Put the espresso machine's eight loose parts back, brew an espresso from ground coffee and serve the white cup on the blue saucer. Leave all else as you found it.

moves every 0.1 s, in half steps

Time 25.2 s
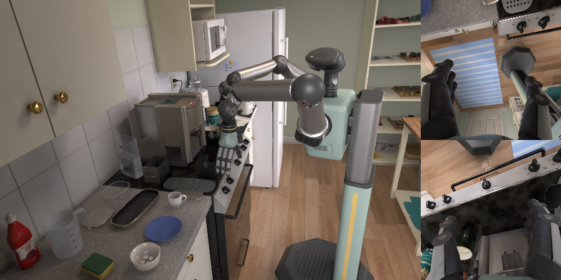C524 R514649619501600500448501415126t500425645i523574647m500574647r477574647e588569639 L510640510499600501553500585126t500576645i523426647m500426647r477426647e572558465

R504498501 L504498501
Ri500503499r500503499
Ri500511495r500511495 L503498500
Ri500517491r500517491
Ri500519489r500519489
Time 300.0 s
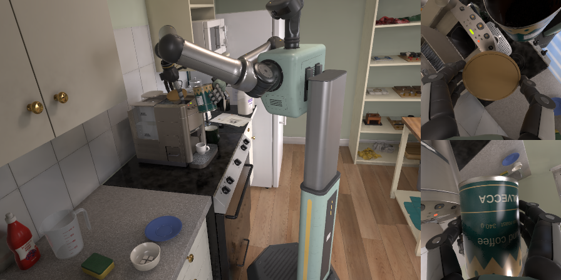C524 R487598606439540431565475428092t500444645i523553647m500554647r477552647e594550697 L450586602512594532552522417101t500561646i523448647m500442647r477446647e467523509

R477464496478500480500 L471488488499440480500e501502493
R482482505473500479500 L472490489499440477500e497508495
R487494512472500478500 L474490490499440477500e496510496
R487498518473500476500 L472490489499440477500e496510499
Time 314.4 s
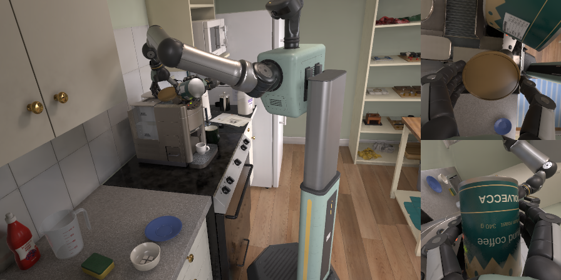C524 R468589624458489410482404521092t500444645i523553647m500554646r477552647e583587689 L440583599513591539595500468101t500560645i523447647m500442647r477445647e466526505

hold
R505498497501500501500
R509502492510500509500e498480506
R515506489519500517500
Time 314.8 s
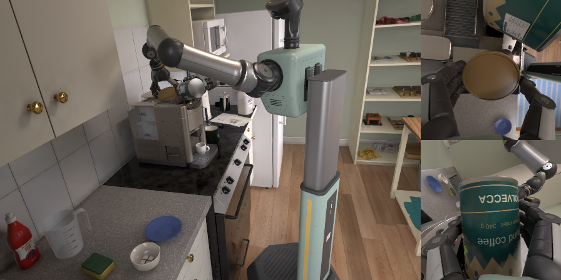C524 R468589624458489410483404520092t500444645i523553647m500554646r477552647e583586689 L440583599513591539595500468101t500560645i523447647m500442647r477445647e466526505

R516506488525500523500
R516506488524500521500 L506496500
R512502492515500513500
hold
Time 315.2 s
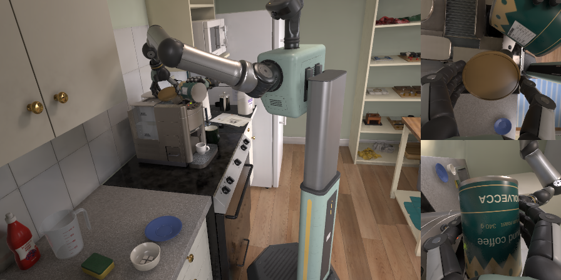C524 R471591621459498409498400503092t500444645i523553647m500554646r477552647e584580691 L440583599513591539595500468101t500560645i523447647m500442647r477445647e466526505

R503498500
hold
hold
hold
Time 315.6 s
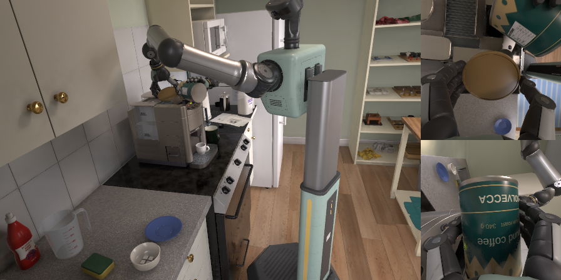C524 R471591621459499409498400502092t500444645i523553647m500554646r477552647e584580691 L440583599513591539595500468101t500560645i523447647m500442647r477445647e466526505

hold
hold
hold
hold
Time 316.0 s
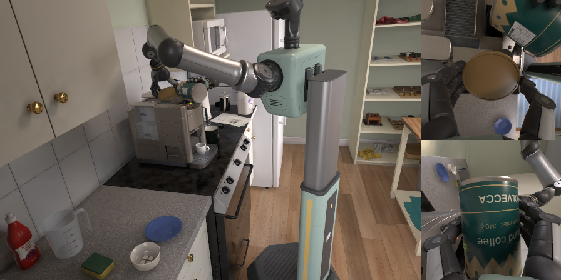C524 R471591621459499409498400502092t500444645i523553647m500554646r477552647e584580691 L440583599513591539595500468101t500560645i523447647m500442647r477445647e466526505

hold
hold
hold
hold
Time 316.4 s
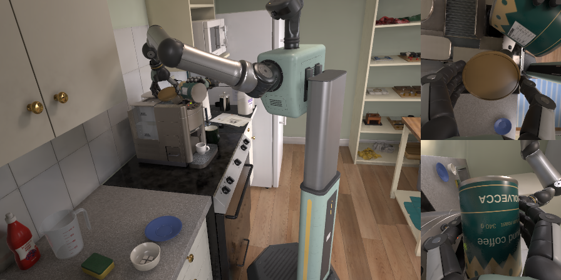C524 R471591621459499409498400502092t500444645i523553647m500554646r477552647e584580691 L440583599513591539595500468101t500560645i523447647m500442647r477445647e466526505

hold
hold
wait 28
R500494503493500493500
R496492507487500488500
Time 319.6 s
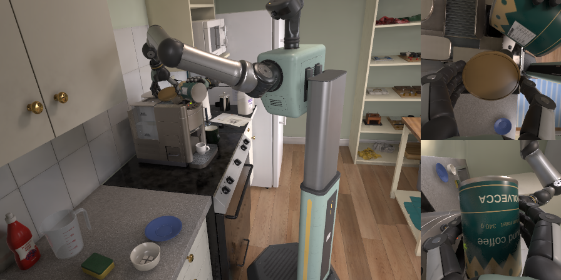C524 R471591622459498409496400505092t500444645i523553647m500554646r477552647e584581691 L440583599513591539595500468101t500560645i523447647m500442647r477445647e466526505

R495492509484500485500
R496492507484500485500
R496492507484500485500
R496490507485500487500
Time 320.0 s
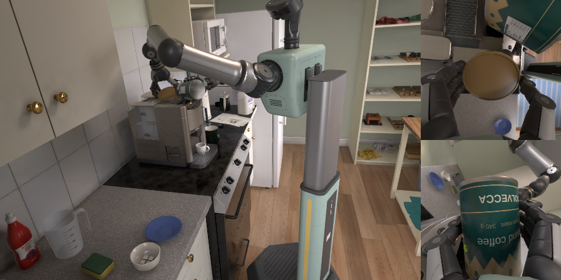C524 R469589623458491409485403517092t500444645i523553647m500554646r477552647e583585689 L440583599513591539595500468101t500560645i523447647m500442647r477445647e466526505

R500492506491500492500
hold
hold
R506498500501500501500
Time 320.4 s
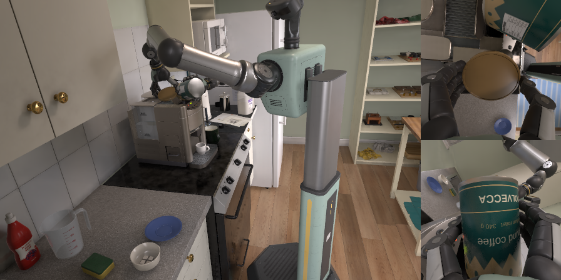C524 R468588624458489410481404520092t500444645i523553647m500554646r477552647e583586689 L440583599513591539595500468101t500560645i523447647m500442647r477445647e466526505

R508502494510500509500
R513506488521500519500
R518506486525500523500
R516506488522500520500
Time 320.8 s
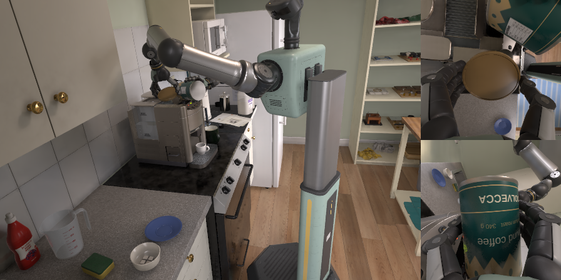C524 R470590622459496409492401508092t500444645i523553647m500554646r477552647e583582691 L440583599513591539595500468101t500560645i523447647m500442647r477445647e466526505

R511504491513500512500
R507500498506500505500
hold
hold
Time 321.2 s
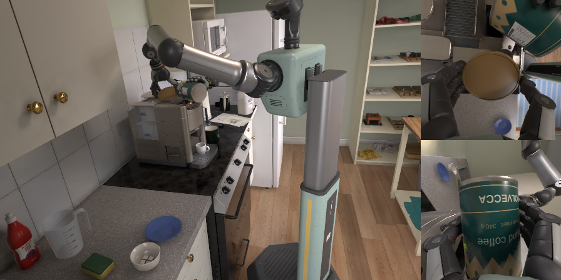C524 R471591621459499409498400502092t500444645i523553647m500554646r477552647e584580691 L440583599513591539595500468101t500560645i523447647m500442647r477445647e466526505

hold
hold
hold
hold
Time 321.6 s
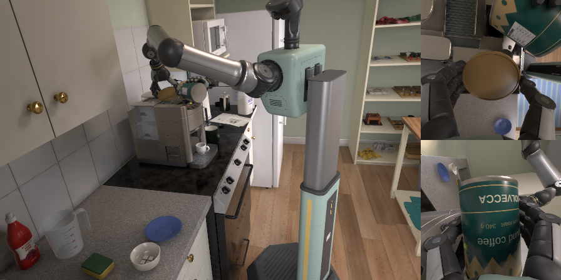C524 R471591621459499409497400502092t500444645i523553647m500554646r477552647e584580691 L440583599513591539595500468101t500560645i523447647m500442647r477445647e466526505

R508500494512500511500
R513504488524500521500
R516504488528500525500
R518504486528500525500e506460508
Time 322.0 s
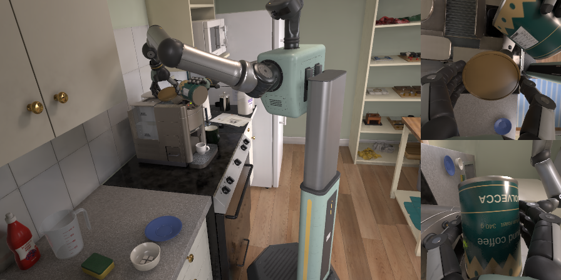C524 R472592619458507409510401488092t500444645i523553647m500554646r477552647e585575693 L440583599513591539595500468101t500560645i523447647m500442647r477445647e466526505

R518502486528500525500e499458507
R516502488527500524500
R516502488528500525500
R518502486528500525500
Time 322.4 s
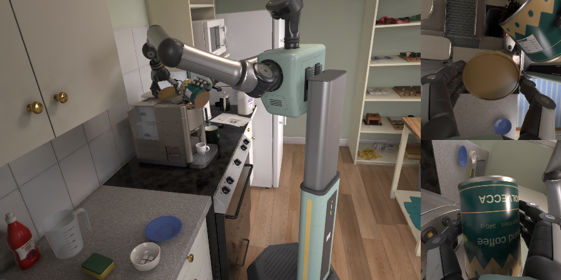C524 R475594616456518412528410468092t500444645i523553647m500554646r477552647e587567694 L440583599513591539595500468101t500560645i523447647m500442647r477445647e466526505

R519500485528500525500
R519500485530500524500
R519498485530500524500
R519496485528500525500 L507498501500504503500
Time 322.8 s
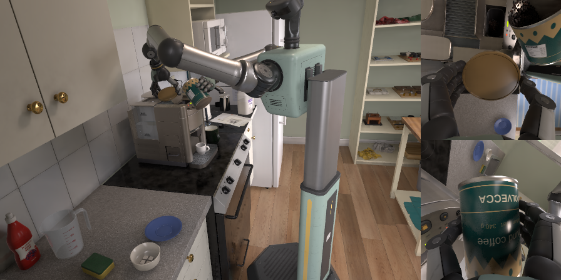C524 R478595613452528417544426449092t500444645i523553647m500554646r477552647e589559696 L440583599513591539595500468101t500560645i523447647m500442647r477445647e466526505

R519496485527498524500e509464502 L520500504501524511500
R519494485527500524500 L533504511501548520500
R518492486528500525500 L539504513502558525500
R519494487528500525500 L540504512502560525500
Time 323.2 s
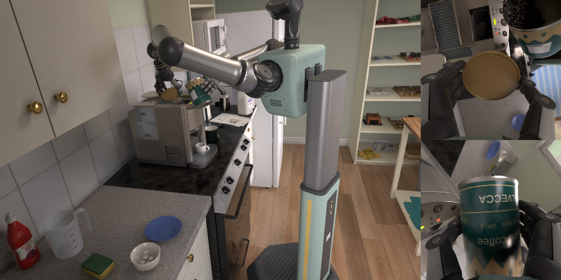C524 R481594610446535424556447436092t500444645i523553647m500554646r477552647e591552696 L445584601512593536580512442101t500560645i523447647m500442647r477445647e467525507

R521498489528500525500 L540504512501560523500e504480517
R522506490527500524500 L540506512500560521500e505478518
R531524498525500523500 L539506513500560521500e504482520
R540548509522500520500 L538506512500560521500e504484520
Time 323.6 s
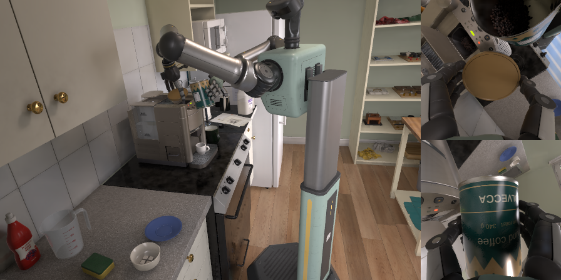C524 R485596608440539430563469429092t500444645i523553647m500554646r477552647e594549697 L452585603511594532549523416101t500560645i523447647m500442647r477445647e468521509

R544564520519498517500 L539504513501560520500e506482521
R547578525515498513500 L541504514501560520500
R546582527512500511500e530544511 L539504513500562518500
R544580526510500509500e533542511 L539504513500562518500
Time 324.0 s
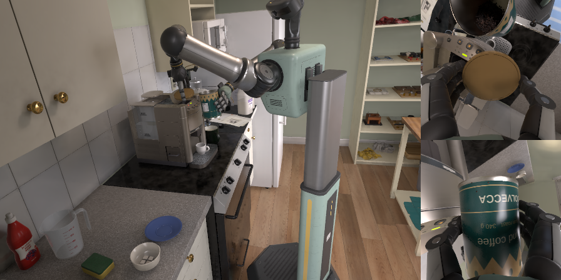C524 R494613613435541436566488426092t500444645i523553647m500554646r477552647e602556699 L461587606510596527496527404101t500560645i523447647m500442647r477445647e469517513

R538570523510500509500e526534507 L539506510500562518500
R534560519509500508500 L539506510498562517500
R529548515507500507500 L539504510500562516500
R525542511506500505500 L538506512498562514500t500464499i500516501m500526501
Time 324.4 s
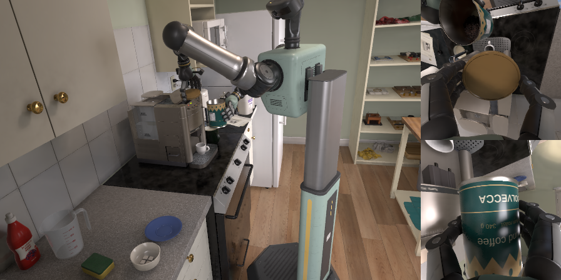C524 R501627618433541438567497425092t500444645i523553647m500554646r477552647e608563701 L469589609508597522449523417101t500560645i523447647m500442647r477445647e471514517

R513520506504500504500 L538504512498562514500e512476532
R506506502 L538506512498562514500e515476532
L536506511499562513500e513480530
L537506509498562511500
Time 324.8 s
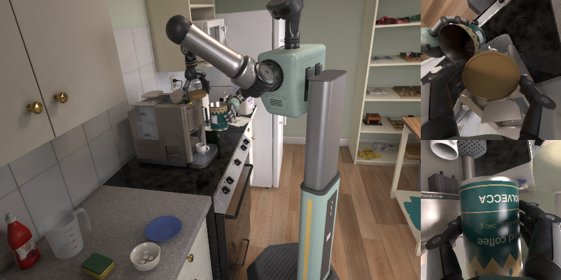C524 R503630619432541439567500425092t500444645i523553647m500554646r477552647e609565701 L476590611507598518418516445101t500561645i523447647m500442647r477445647e473509523

L539504510498564511500
L539506510498562511500
L536506511496562510500
L538504512496564510500e519480538
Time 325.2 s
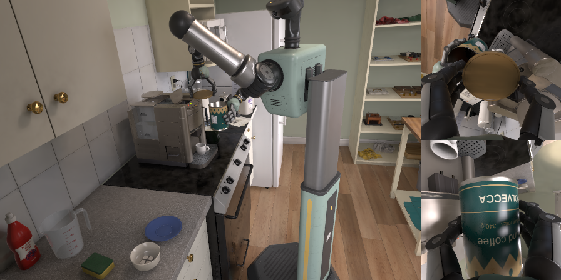C524 R503630619432541439567500425092t500444645i523553647m500554646r477552647e609565701 L485592614505599513400506495101t500561645i523447647m500442647r477445647e476505530

L538504512498562509500e522478535
L537506509496562507500
L537506509496564507500
L538506512498564506500
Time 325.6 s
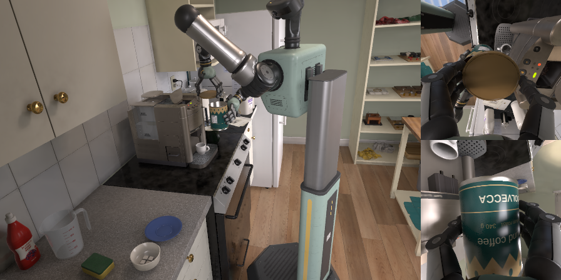C524 R503630619432541439567500425092t500444645i523553647m500554646r477552647e609565701 L493593617503600508409500542101t500561645i523447647m500442647r477445647e481501537

L536506511496562504500
L537506509495562506500e527482539
L538504512496564504500e532482539
L539506510495564503500
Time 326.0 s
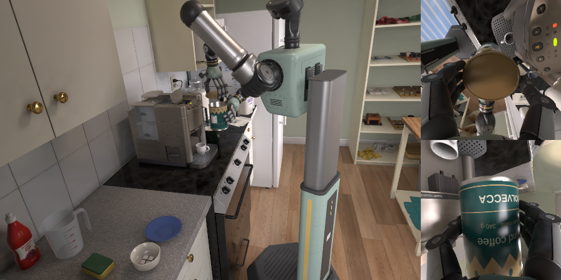C524 R503630619432541439567500425092t500444645i523553647m500554646r477552647e609565701 L499595619502600504435498576101t500561645i523447647m500442647r477445647e486497545

L537506509495564503500
L533506508496560502500
L520516504497536500500
L508526499
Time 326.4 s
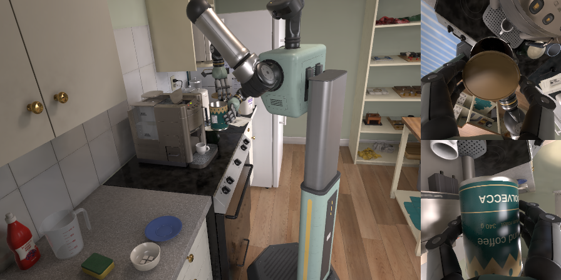C524 R503630619432541439567500425092t500444645i523553647m500554646r477552647e609565701 L507597622501600500475500597101t500561645i523447647m500442647r477445647e491496552

L500522497
L498514496500500500500
L501506496
hold
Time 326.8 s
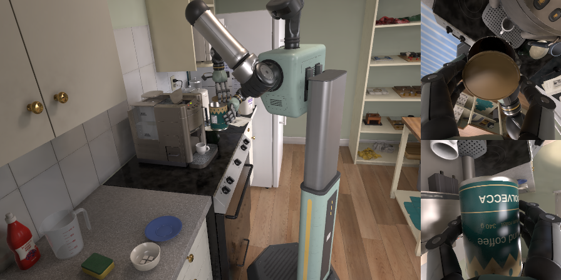C524 R503630619432541439567500425092t500444645i523553647m500554646r477552647e609565701 L507601622501600499476501597101t500561645i523447647m500442647r477445647e490498553

hold
hold
hold
hold
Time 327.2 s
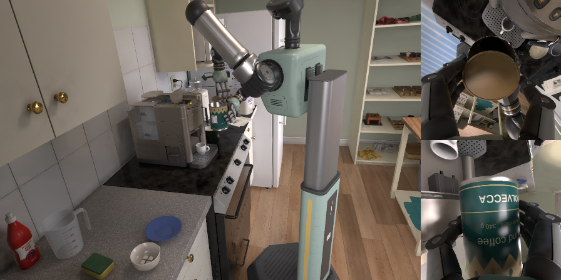C524 R503630619432541439567500425092t500444645i523553647m500554646r477552647e609565701 L507601622501600499476501597101t500561645i523447647m500442647r477445647e490498553

R498498496 L498500496
L497500495
R500498494
hold
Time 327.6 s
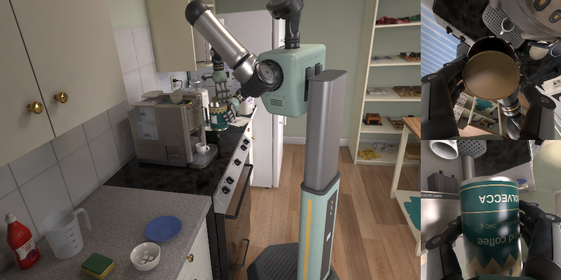C524 R503630619432541439567500425092t500444645i523553647m500554646r477552647e608565701 L506602621501600499476501597101t500561645i523447647m500442647r477445647e489498553

hold
hold
L490502499490500499500
L477504501480500496500
L473506503474500493500
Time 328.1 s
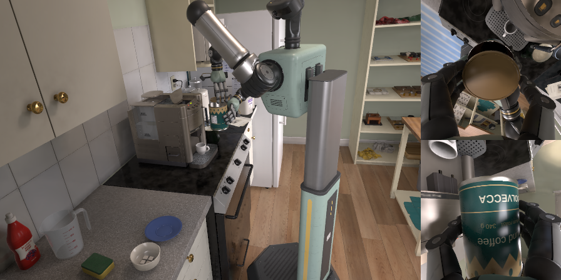C524 R503630619432541439567500425092t500444645i523553647m500554646r477552647e608565701 L505602621501600494476506597101t500561645i523447647m500442647r477445647e491498557

R500500500 L475508504476500494500
L486510501486500498500
L498514496494500500500
L502512491e504504511
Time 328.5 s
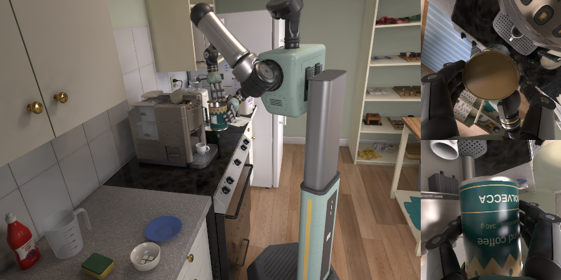C524 R503630619432541439567500425092t500444645i523553647m500554646r477552647e608565701 L500605622505598480477521595101t500561645i523447647m500442647r477445647e494500565

L502508491
L502504489
L503502487
L503498484
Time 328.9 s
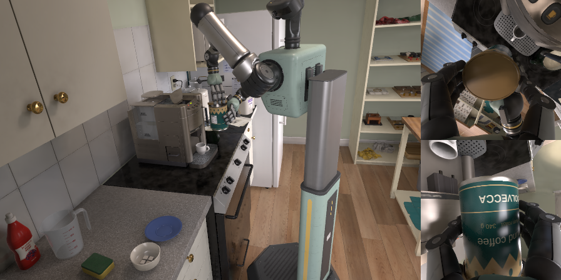C524 R503630619432541439567500425092t500444645i523553647m500554646r477552647e608565701 L501606620505598480477521595101t500561645i523447647m500442647r477445647e493500565

L505498483503500500500
L505500483509500502500
R500498500500500500500 L505504486516500503500
L503508487517500505500
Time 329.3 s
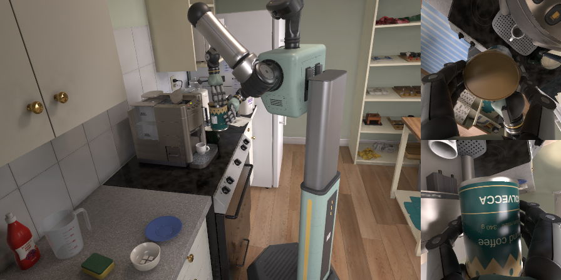C524 R503630618432541439567501426092t500445645i523554647m500555646r477553647e608565701 L501607619503599487476514596101t500561645i523448647m500443647r477446647e490500559

L502508489517500505500
L502508494516500503500
L503506497513500503500
L501506501
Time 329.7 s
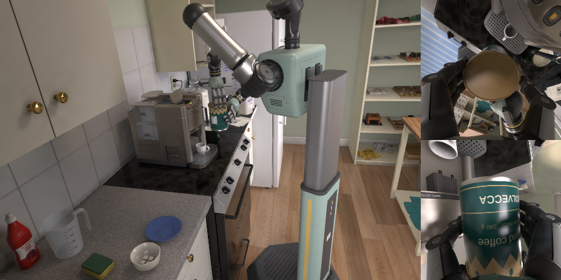C524 R503630618432541439567501426092t500445645i523554647m500555646r477553647e608565701 L501608618500600497476503597101t500561645i523448647m500443647r477446647e487500553

L500504503
hold
L501502499
hold
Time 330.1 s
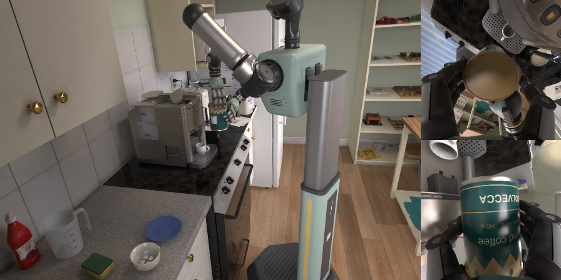C524 R503630619432541439567500426092t500445645i523554647m500555646r477553647e608565701 L501609619500600499476501597101t500561645i523448647m500443647r477446647e486500554

Li500514500r500516500
Lt500472501i500511500m500519501r500512500
Lt500491501i500504500m500506501r500504500
Lt500501500i500499500m500499500r500499500
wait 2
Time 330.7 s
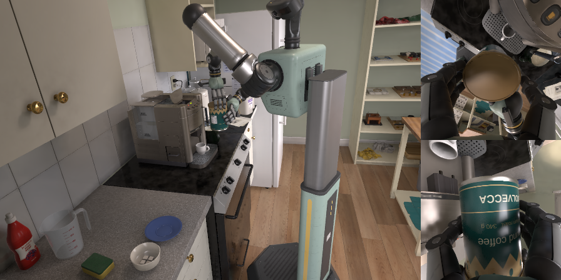C524 R503630619432541439567500426092t500445645i523554647m500555646r477553647e608565701 L501609619500600499476501597105t500564645i523446647m500441647r477444647e486500554

Lt500500501i500499500m500499500r500499500
Lt500502500i500497500m500497500r500497500
Lt500503500i500493500m500494500r500493500
Lt500501500i500493500m500496500r500495500
Lt500499500
Li500498499m500501500
Lm500502500
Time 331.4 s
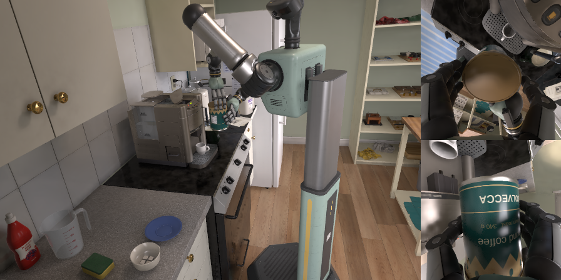C524 R503630619432541439567500426092t500445645i523554647m500555646r477553647e608565701 L501609619500600499476501597111t500565645i523439647m500436647r477439647e486501554

L501496499t500499500
L501488499501502499500i500499500
L503478497503502497500
L503472497503502497500
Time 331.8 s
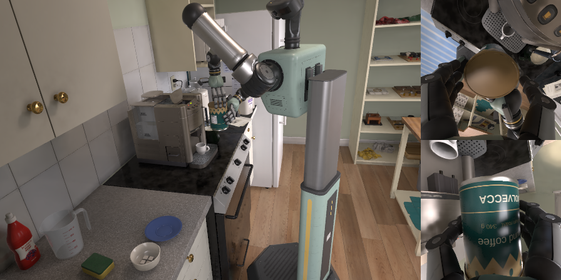C524 R503630619432541439567500426092t500445645i523554647m500555646r477553647e608565701 L501606619501600500477500597109t500564645i523438647m500438647r477439647e486500552

L501474499
L501484499
hold
hold
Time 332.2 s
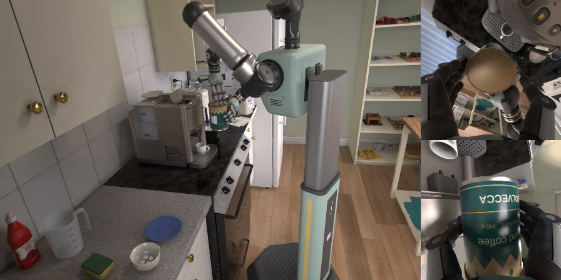C524 R503630619432541439567500426092t500445645i523554647m500555646r477553647e608565701 L501603619502600500477500597108t500564645i523438647m500438647r477439647e487499550

L501498499
hold
hold
L503498497
hold
L503498497
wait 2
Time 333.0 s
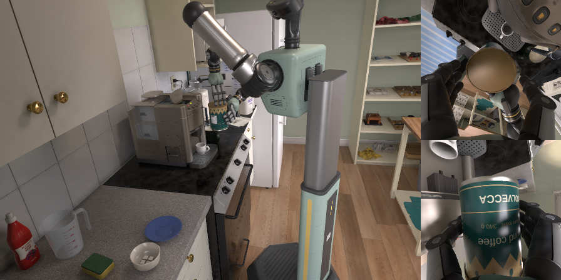C524 R503630619432541439567500426092t500445645i523554647m500555646r477553647e608565701 L501603620502600500477500597108t500564645i523438647m500438647r477439647e487499550

Lt500498500i500502500m500501500r500501500
Lt500495500i500505500m500504500r500505500
Lt500492500i500508500m500508500r500508500
Lt500490500i500510500m500510500r500510500
Lt500491500i500511500m500511500r500511500
Lt500493500i500510500m500511500r500510500
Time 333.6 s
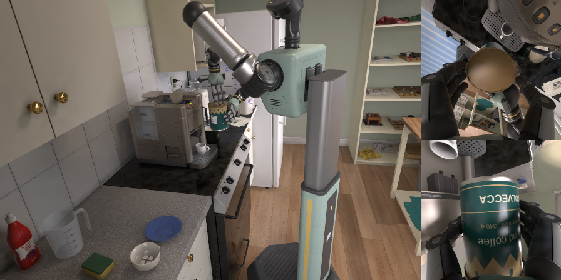C524 R503630619432541439567500426092t500445645i523554647m500555646r477553647e608565701 L501603620502600500477500597088t500554645i523449647m500448647r477449647e487499550

Lt500494500i500505500m500504500r500505500
Lt500494500i500504500m500504500r500503500
Lt500501500r500502500
Lt500489500i500509500m500509500r500509500
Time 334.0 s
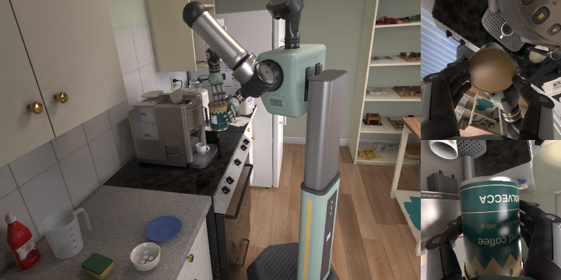C524 R503630619432541439567500426092t500445645i523554647m500555646r477553647e608565701 L501603620502600500477500597077t500550645i523455647m500455647r477455647e487499550

Lt500500499i500501500m500501500r500501500
Lt500497500
hold
Lt500499500
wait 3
